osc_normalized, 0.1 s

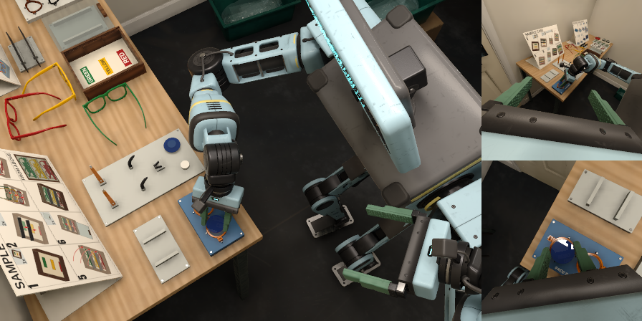R 517 -38 54, 28 30 -91, 75 -66 1, 45. L 337 213 398, 59 -68 -42, -77 -63 -6, 110. Base. Camera 592 323 1122, -17 -41 -90, -90 43 -2

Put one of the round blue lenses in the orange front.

[0.001, 0.006, -0.005, 0.000, 0.000, 0.000, 0.24, 0.000, 0.000, 0.000, 0.000, 0.000, 0.000, -1.00, 0.000, 0.000, 0.000]
